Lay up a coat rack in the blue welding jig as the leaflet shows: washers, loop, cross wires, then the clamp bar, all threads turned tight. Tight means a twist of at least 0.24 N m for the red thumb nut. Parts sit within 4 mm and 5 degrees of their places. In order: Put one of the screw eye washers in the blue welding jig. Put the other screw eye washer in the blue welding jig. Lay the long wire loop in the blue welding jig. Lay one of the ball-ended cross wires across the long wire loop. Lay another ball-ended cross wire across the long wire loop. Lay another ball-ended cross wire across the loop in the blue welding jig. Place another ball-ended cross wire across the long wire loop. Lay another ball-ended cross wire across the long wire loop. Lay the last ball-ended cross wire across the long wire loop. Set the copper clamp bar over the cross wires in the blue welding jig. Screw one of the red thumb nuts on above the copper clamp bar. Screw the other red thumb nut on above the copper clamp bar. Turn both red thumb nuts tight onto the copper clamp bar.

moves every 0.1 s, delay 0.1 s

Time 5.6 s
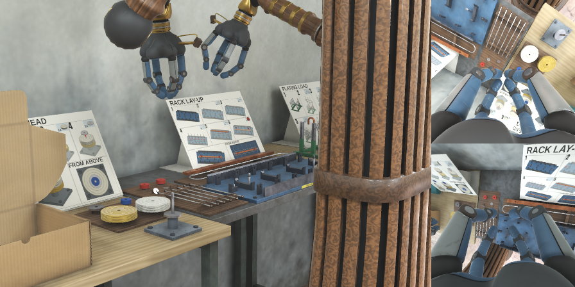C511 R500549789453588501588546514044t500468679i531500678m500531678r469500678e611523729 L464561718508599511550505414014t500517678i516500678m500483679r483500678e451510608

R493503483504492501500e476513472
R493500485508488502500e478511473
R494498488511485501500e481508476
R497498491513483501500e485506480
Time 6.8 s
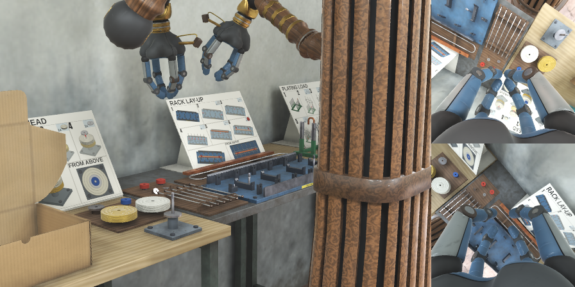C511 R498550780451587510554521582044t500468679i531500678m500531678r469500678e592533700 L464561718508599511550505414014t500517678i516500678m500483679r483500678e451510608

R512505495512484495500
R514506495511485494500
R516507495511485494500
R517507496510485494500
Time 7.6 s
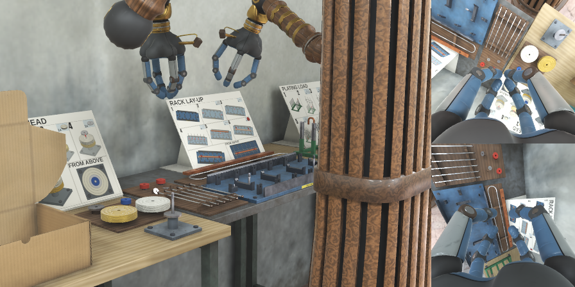C511 R512557777460590517511486598044t500468679i531500678m500531678r469500678e594535686 L464561718508599511550505414014t500517678i516500678m500483679r483500678e451510608

R522508496509485492500e509500491
R525508497509484491500e509500490
R522506497508487492500e507500493
R520505499507489493500
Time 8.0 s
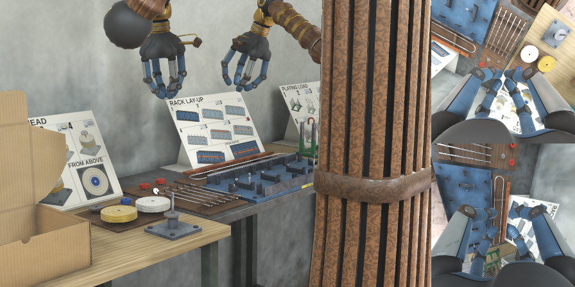C511 R520560776466592520488475596044t500468679i531500678m500531678r469500678e597535681 L464561718508599511550505414014t500517678i516500678m500483679r483500678e451510608

R519505498506489493500
R519504499505490493500
R517503499505490493500e506500498
R517503499504491493500e507500499
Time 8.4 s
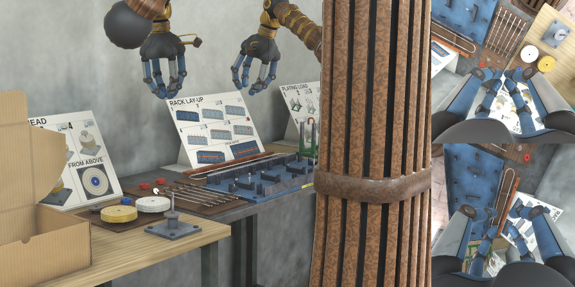C511 R529562775472593523470469590044t500468679i531500678m500531678r469500678e600535677 L464561718508599511550505414014t500517678i516500678m500483679r483500678e451510608

R516503498504492494500e506500498
R515502499504493494500e505500498
R514501500503493495500e504500499
R512501499502493495500e504499500
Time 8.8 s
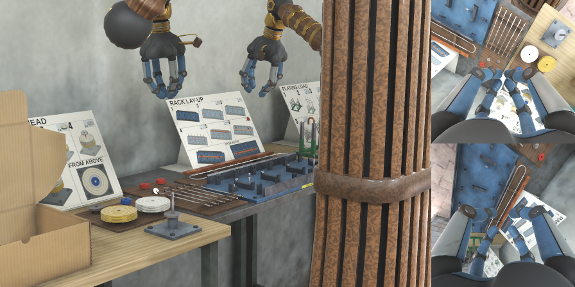C511 R535564775478594526456467583044t500468679i531500678m500531678r469500678e604535676 L464561718508599511550505414014t500517678i516500678m500483679r483500678e451510608

R512501499502494496500
R510501500502495496500
R509500500502496497500
R507500499502497497500
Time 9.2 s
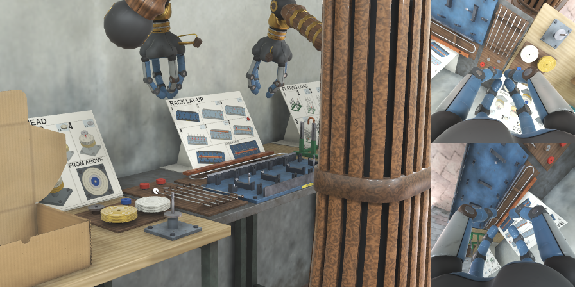C511 R540564775482595527447468578044t500468679i531500678m500531678r469500678e606535674 L464561718508599511550505414014t500517678i516500678m500483679r483500678e451510608

R505500499501498498500
R504500499501499499500
R503500499501499499500
hold
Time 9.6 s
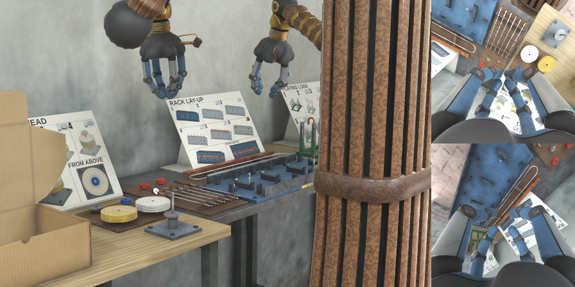C511 R542564775483595528443468576044t500468679i531500678m500531678r469500678e607535674 L464561718508599511550505414014t500517678i516500678m500483679r483500678e451510608

hold
hold
hold
R501499500
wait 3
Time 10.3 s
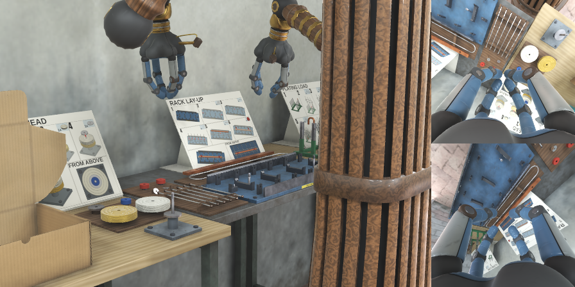C511 R542564776483595528443468576044t500468679i531500678m500531678r469500678e607535674 L464561718508599511550505414014t500517678i516500678m500483679r483500678e451510608

B500498499
B502493497
B503485493
B505477489
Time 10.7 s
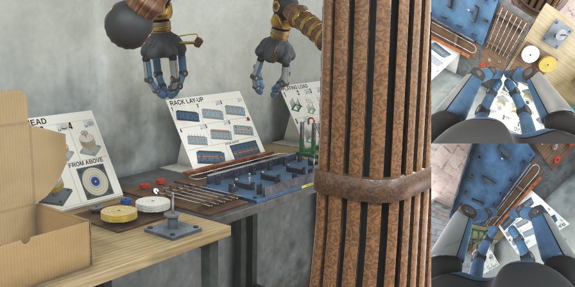C511 R544564777484595528443468576044t500468679i531500678m500531678r469500678e608535675 L465560720509599511550506413014t500517678i516500678m500483679r483500678e452510610

B506469486
B508462483
B509456480
R502500500 B510451477
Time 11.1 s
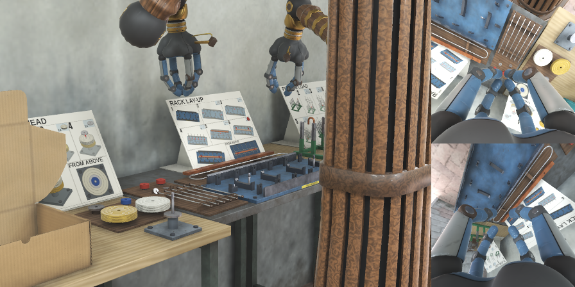C511 R559564792485595529447468578044t500468679i531500678m500531678r469500678e616535685 L477561738509599511546505411014t500517678i516500678m500483679r483500678e458510626

B510447475
B511443473
B512440472
B512438471
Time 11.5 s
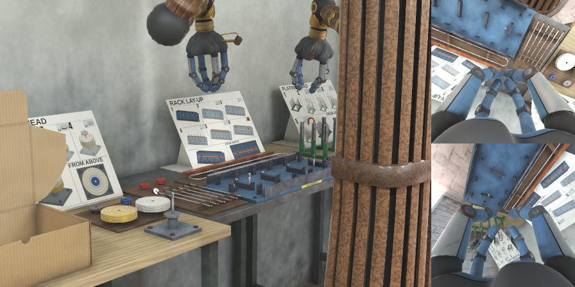C511 R585564813487595530453468582044t500468679i531500678m500531678r469500678e633535701 L499561766510599510539505408014t500517678i516500678m500483679r483500678e471510655

B512438471
B512438471
B511440472
B511443473
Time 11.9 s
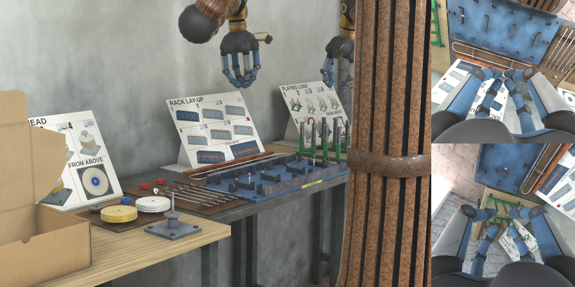C511 R616565836490595531461468586044t500468679i531500678m500531678r469500678e654535719 L527561796511599509530505405014t500517678i516500678m500483679r483500678e488510687

B511446475
B510450477
B509456480
B508463482
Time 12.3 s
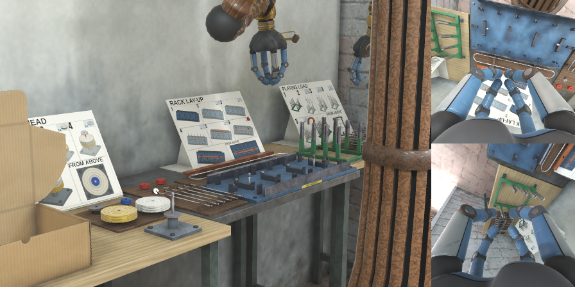C511 R644565852492595531467468589044t500468679i531500678m500531678r469500678e674535734 L552561819511599508523505403014t500517678i516500678m500483679r483500678e506510715

B506469485
B505476489
B503484493
B502492496
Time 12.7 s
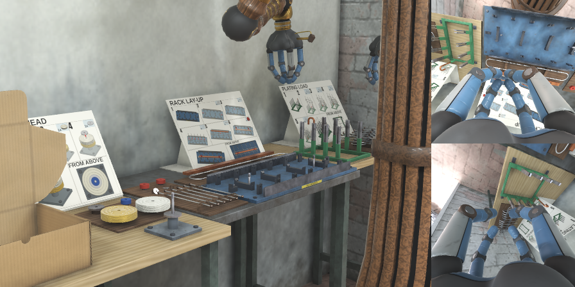C511 R660565860493595532471468590044t500468679i531500678m500531678r469500678e686535741 L567561831511599507519505402014t500517678i516500678m500483679r483500678e518510730

hold
hold
hold
hold
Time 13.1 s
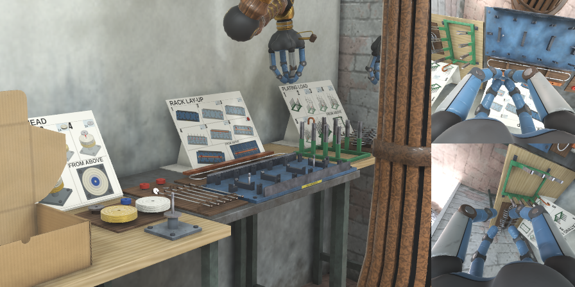C511 R661564860494595532471468590044t500468679i531500678m500531678r469500678e688535743 L567561832512599508519505402014t500517678i516500678m500483679r483500678e519510732

hold
hold
L501499500
L500497501501500500500
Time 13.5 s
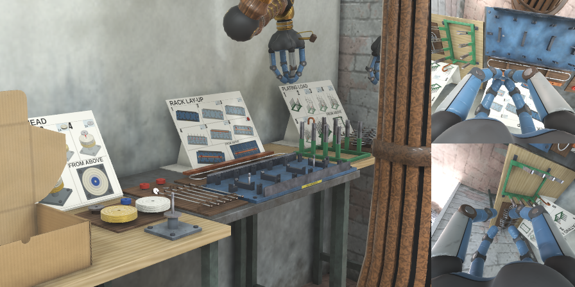C511 R661565860494595532471468590044t500468679i531500678m500531678r469500678e688535743 L568561832511599508519505402014t500517678i516500678m500483679r483500678e519510732

L500495503502501499500e504502500
L500494506504501498500e507505500
L500492509505501498500e507505500
L499490511505502498500e508505500
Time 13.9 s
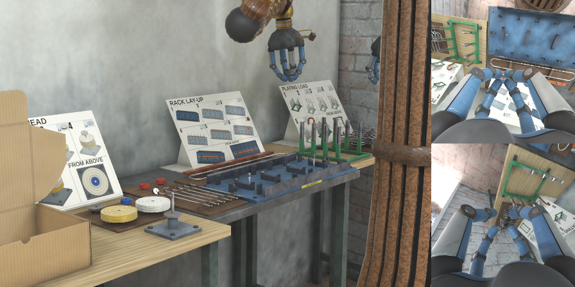C511 R661565860494595532471468590044t500468679i531500678m500531678r469500678e688535743 L568559835514598511518509402014t500517678i516500678m500483679r483500678e521511732

L498489513506502498500e511507499
L497488514508502498500e513509498
L495487514509502498500e514509497
L492487514509501498500e515509497
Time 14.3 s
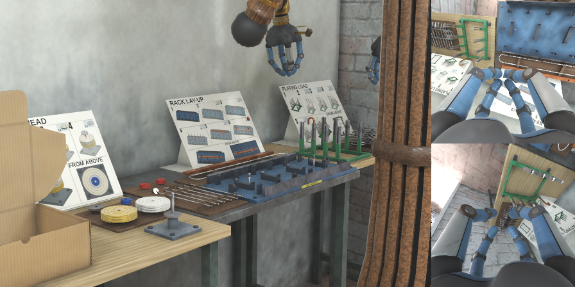C511 R661565860494595532471468590044t500468679i531500678m500531678r469500678e688535743 L567554842518596520515518403014t500517678i516500678m500483679r483500678e526514731

L488487514509501499500e517510496
L485487513510501499500e518511495
L482489511510501500500e520512493
L478491508510500500500e521513492
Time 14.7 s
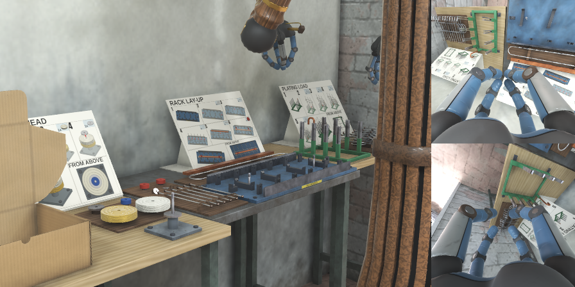C511 R661565860494595532471468590044t500468679i531500678m500531678r469500678e688534743 L561548849521592532514530406014t500517678i516500678m500483679r483500678e533519729

L474494505509499501500e522513491
L469497501509499502500e523512490
L466501497508499503500e523512488
L463505491507498504500e523511486
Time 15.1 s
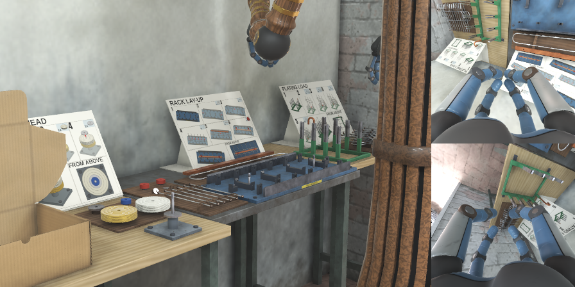C511 R661565860494595532471468590044t500468679i531500678m500531678r469500678e688535743 L549546852520588544513542410014t500517678i516500678m500483679r483500678e542524725

L460509486506497506500e524511485
L458514480505497506500e525511484
L457519474503497507500e525510483
L456522468501496508500e524509482
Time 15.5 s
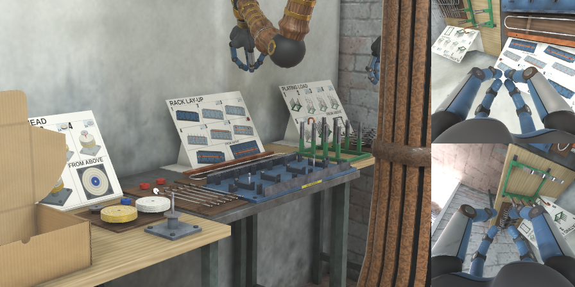C511 R661565860494595532471468590044t500468679i531500678m500531678r469500678e688535743 L531551845512585552513550415014t500517678i517500678m500483679r483500678e552529718

L456525461500496508500e523508481
L458528456498497508500e523507480
L459530450496497509500e522506480
L461531445495497509500e522505479
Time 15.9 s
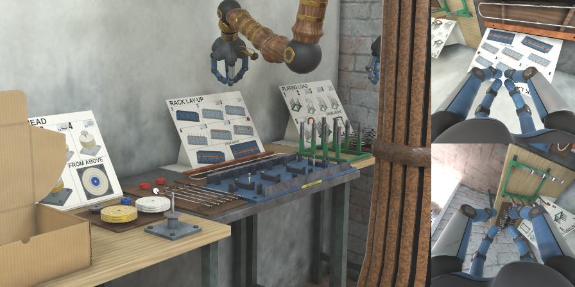C511 R661565860494595532471468590044t500468679i531500678m500531678r469500678e688535743 L511563829500586551511551415014t500517678i517500678m500483679r483500678e563533709

L464532441494497508500
L467531438493497508500
L469529435492498508500
L473527434491499508500
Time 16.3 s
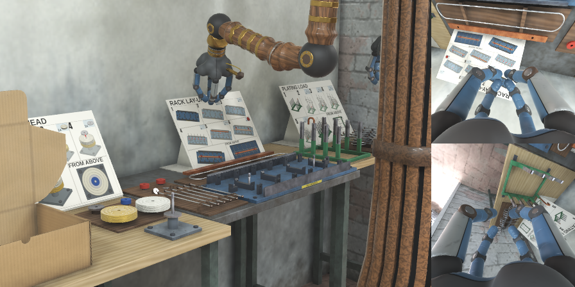C511 R661565860494595532471468590044t500468679i531500678m500531678r469500678e688535743 L494577803488589544508545411014t500517678i517500678m500483679r483500678e572535699

L477526435490499507500e515501479
L480523436490499507500e512500479
L482520435490499506500e512499480
L485517439490499505500e512499483
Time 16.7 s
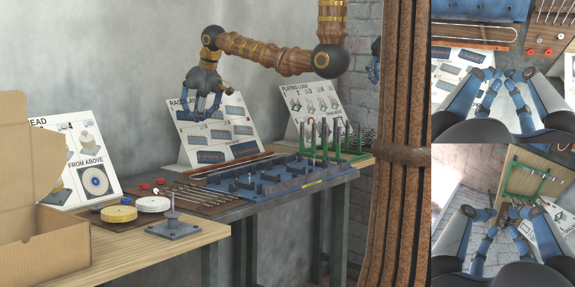C511 R661565860494595532471468590044t500468679i531500678m500531678r469500678e688535743 L483588774478593531504533406014t500517678i517500678m500483679r483500678e579535690

L488513447491500505500e510499486
L490511452492500504500e508499487
L492508458493500503500e506498489
L495506464494500503500
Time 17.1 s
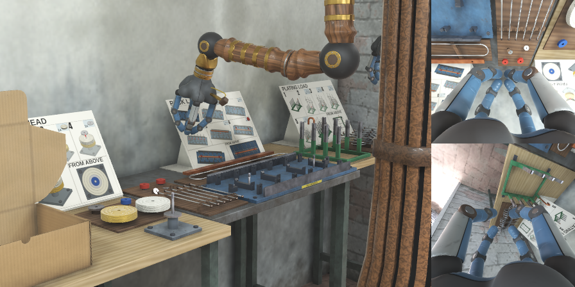C511 R661565860494595532471468590044t500468679i531500678m500531678r469500678e688535743 L477594751473594520503522402014t500517678i517500678m500483679r483500678e584535683

L496504472495500502500
L498503480496500501500
L499502487497500501500
hold
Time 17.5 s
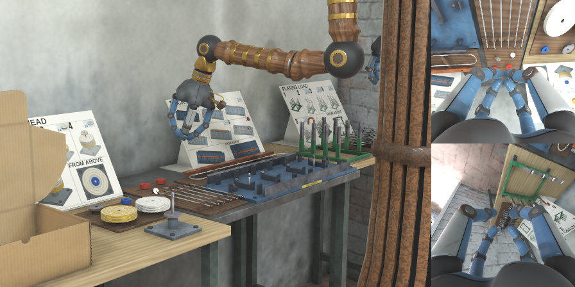C511 R661565860494595532471468590044t500468679i531500678m500531678r469500678e688535743 L475596740471595514502515401014t500517678i517500678m500483679r483500678e587534680

hold
hold
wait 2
L501499500
hold
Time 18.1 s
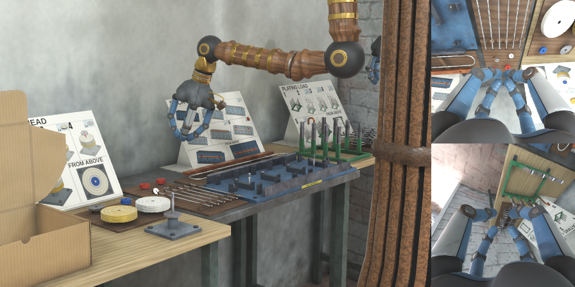C511 R661565860494595532471468590044t500468679i531500678m500531678r469500678e688535743 L475596739470595513502514401014t500517678i517500678m500483679r483500678e587534679

L501499500
L501499500
hold
Lt500502500i502500500m500498500r498500500
L500501500500499499500t500504500i504500500m500496500r496500500
L498503502500497498500
L495506505500495495500
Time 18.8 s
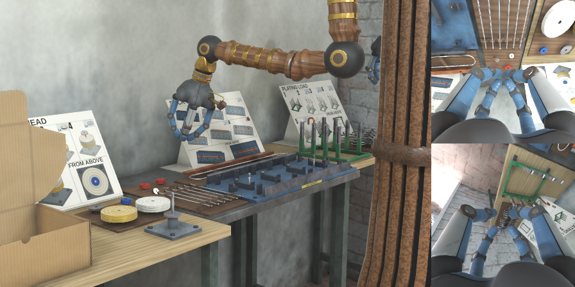C511 R661565860494595532471468590044t500468679i531500678m500531678r469500678e688535743 L475596740471595513502514401017t500518678i518500678m500482679r482500678e587534680

L492510507499492492500
L489514510499489491500
L487516512499487490500
L486518513499485491500
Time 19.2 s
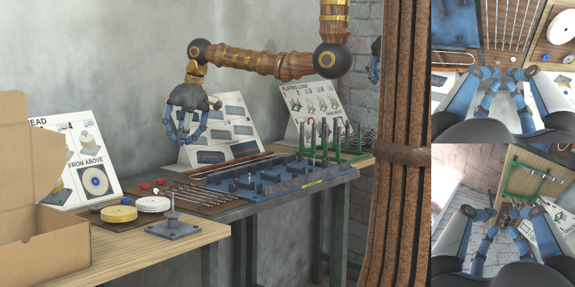C511 R661565860494595532471468590044t500468679i531500678m500531678r469500678e688535743 L472601743479597509515513402022t500521678i520500678m500479679r480500678e579535688

L486519514500484492500
L486520514502484495500
L486520514503484499500
L486520514504483501500
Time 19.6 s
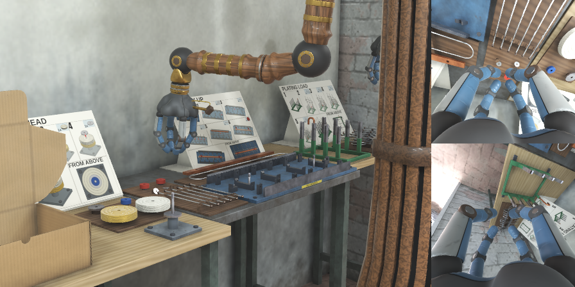C511 R661565860494595532471468590044t500468679i531500678m500531678r469500678e688535743 L465610749489599506539510409022t500521678i520500678m500479679r480500678e567534699

L487520515504483503500
L488522514504485504500
L490525511504488504500
L493522507504492503500
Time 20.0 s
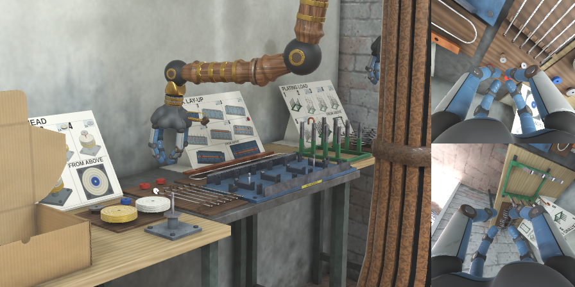C511 R661564860494595532471468590044t500468679i531500678m500531678r469500678e688535743 L459620756485599508560515422022t500521678i520500678m500479679r479500678e562533704

L498517502502496502500
L500509500
hold
hold
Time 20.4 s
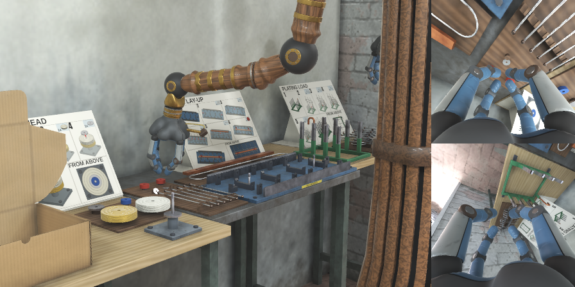C511 R661565860494595532471468590044t500468679i531500678m500531678r469500678e688535743 L457628758482598510566519427022t500521678i520500678m500479679r479500678e560533706

L502499499
Lm500501500
L501500499500502500500t500496500i496500500m500505500r504500500
L500500499500505500500
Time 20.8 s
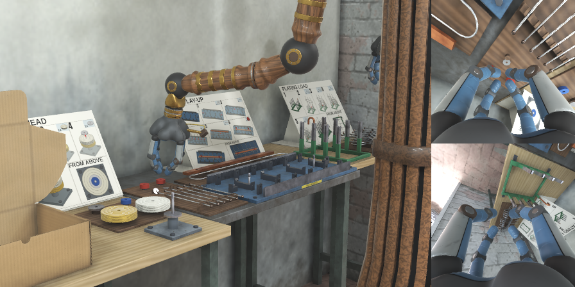C511 R661565860494595532471468590044t500468679i531500678m500531678r469500678e688535743 L457628758482598510566519427022t500521678i520500678m500479679r479500678e560533706

L500500499499508500500t500496500i496500500m500505500r504500500
L500501499498512499500t500496500i495500500m500505500r505500500
L500502499498515499500t500496500i495500500m500505500
L500502499498517499500t500496500i495500500m500505500r505500500
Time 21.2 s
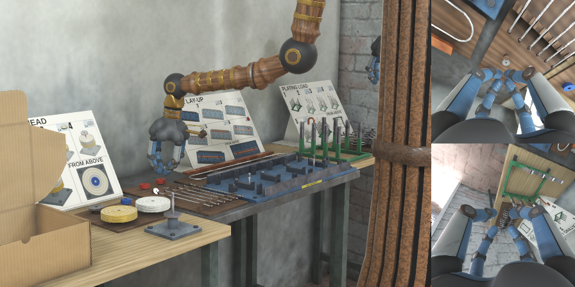C511 R661565860494595532471468590044t500468679i531500678m500531678r469500678e688535743 L457628758484598510556518419012t500516678i516500679m500485679r484500679e559533706

L501502499497518499500t500496500i495500500m500506500r505500500
L501502499497518499500t500496500i495500500m500506500r505500500
L500501499497518499500t500495500i494500499m500506499r506500499
L500501499498518500500t500494500i493500499r507500499
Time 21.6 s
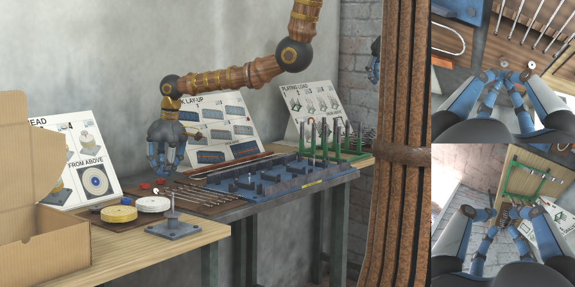C511 R661565860494595532471468590044t500468679i531500678m500531678r469500678e688535743 L457630758488599510533514407004t500512679i512500680m500489681r487500680e556532708

L501502499498518500500t500496498i494500497m500507496r506500497
L501502499497518499500t500494496i490500495m500510495r510500495
L500502499497518499500t500493496i490500495r510500495
L500502499497518499500i490500495m500510495
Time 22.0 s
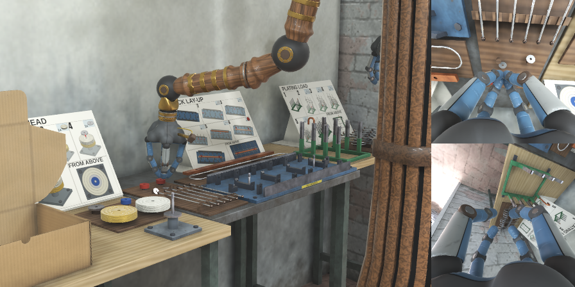C511 R661564860494595532471468590044t500468679i531500678m500531678r469500678e688535743 L457631758492599509506510401002t500511680i511500681m500489681r488500681e554531709

L500502499497518499500
L501502499498518499500i490500495
L501502499498518499500
L500501499497518499500t500494497i490499495
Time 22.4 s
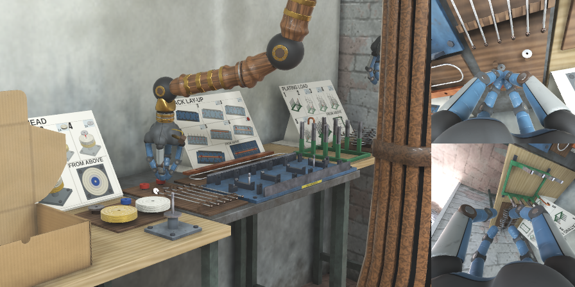C511 R661565860494595532471468590044t500468679i531500678m500531678r469500678e688535743 L457632758496600507478506403002t500511680i511500681m500489681r489500681e550530711

L500502499497518499500i491499495m499509495r509499495
L501502499497518499500
L501502500498517500500i491500495
L500501500498516500500
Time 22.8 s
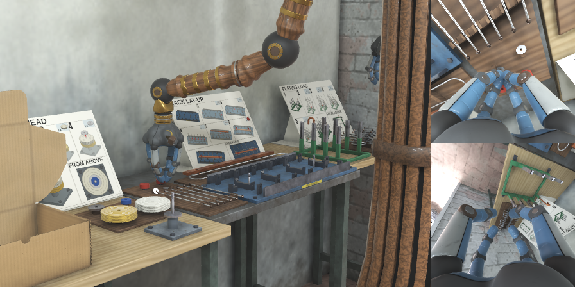C511 R661565860494595532471468590044t500468679i531500678m500531678r469500678e688535743 L457634757499600503452502412002t500511680i511500681m500489681r489500681e547529713

L501502499498514499500t500495496r508500495
L501503499498511499500m500509495
L501505499499507500500i492500495
L501507500t500495497m500508495r508500496
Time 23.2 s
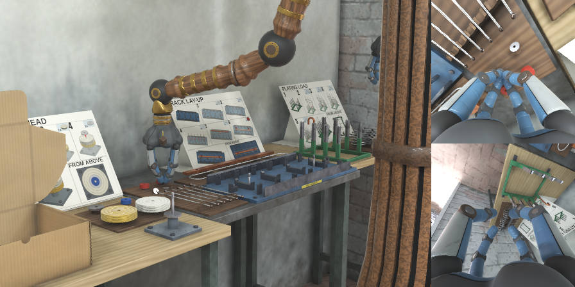C511 R661564860494595532471468590044t500468679i531500678m500531678r469500678e688535743 L457635757500600501435501424002t500511680i511500681m500489681r489500680e545528714

L501508500500501500500
L501508500
L498506499i492500496
L494502497
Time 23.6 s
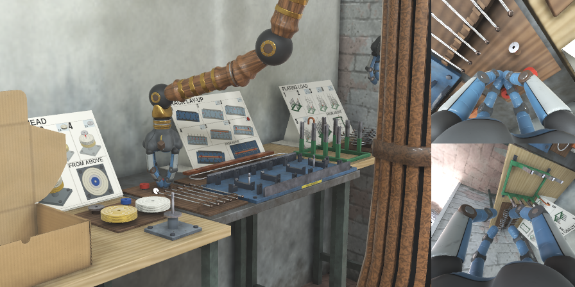C511 R661564860494595532471468590044t500468679i531500678m500531678r469500678e688535743 L457639757500600500432500426002t500511680i511500680m500489680r489500680e543527715

L492502496m499507496r507501496
L492502496i493500496
L495502497t500496497
L498502498m499510498r507500496
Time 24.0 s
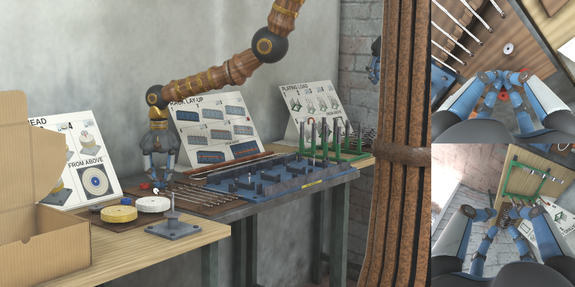C511 R661565860494595532471468590044t500468679i531500678m500531678r469500678e688535743 L454639757500600500432501426002t500511679i511500680m500489680r489500680e539525716

Li493501496m499510499
hold
Lm498508498
Li493499496r507499496
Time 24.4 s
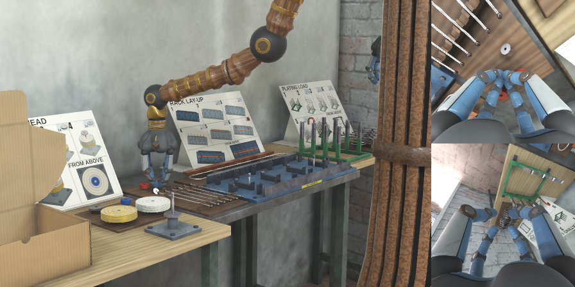C511 R661565860494595532471468590044t500468679i531500678m500531678r469500678e688535743 L453639756500600500432501426000t500512679i512502680m500493682r488502680e539525716

Lm499506496
L502503499i493499496r507499496
L502500499t500497498i496499497m499502497r504499497
L502494498t500504498i504500498m499494499r496500498
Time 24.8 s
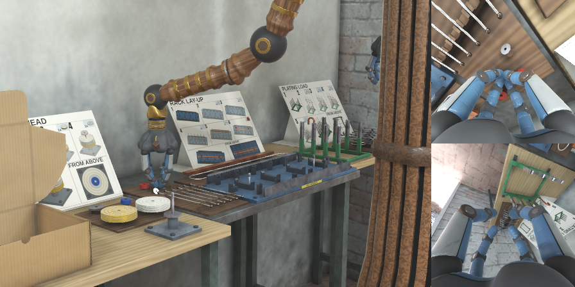C511 R661565860494595532471468590044t500468679i531500678m500531678r469500678e688535743 L453639756500600501432501426000t500512679i512502680m500493682r488502680e539525716

L502487499501500503500t500510499i512500499m500485498r489500499
L504481501503500507500t500511500i512501500m500481500r488500500
L507480501505500510500t500507501i509500501m500488499r491500501
L507481501506500511500r497499500
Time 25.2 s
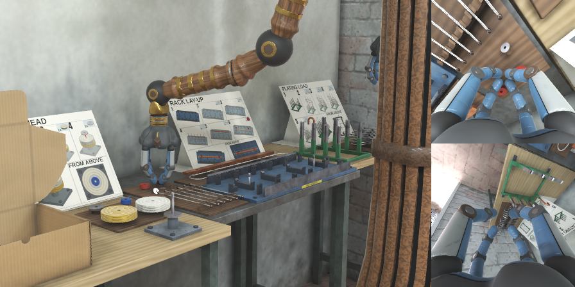C511 R660564860494595532471468590044t500468679i531500678m500531678r469500678e688535743 L453634757496600502432499426019t500521678i520502678m499482680r480502679e545528713

L506486501505500509500t500499500i500499500m500501499
L504491501503500506500i499499500r501499500
L502495500502500503500r501500500
L500498500t500499500i498499500m500501500r501500500
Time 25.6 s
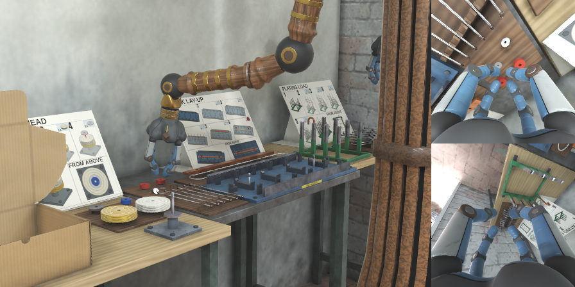C511 R661564860494595532471468590044t500468679i531500678m500531678r469500678e688535743 L455628757483598509433495426026t500522679i524501679m499477679r477501679e557532706

Lr501500500
hold
Lm501501500r501499500
Lt500499500i499500500r502499500
